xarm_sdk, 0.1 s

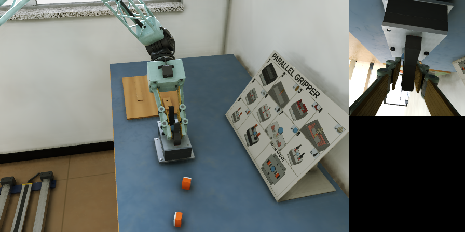R 781 196 104, 0 -88 -48, 100 0 0, 29. Camera 628 -513 710, 16 78 -60, 98 -20 1
arm.set_servo_cartesian([780.7, 195.8, 104.0, 179.9, 61.1, 89.6])
arm.set_gripper_position(142)

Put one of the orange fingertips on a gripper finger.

arm.set_servo_cartesian([780.6, 197.8, 106.9, 179.9, 61.1, 89.6])
arm.set_gripper_position(175)
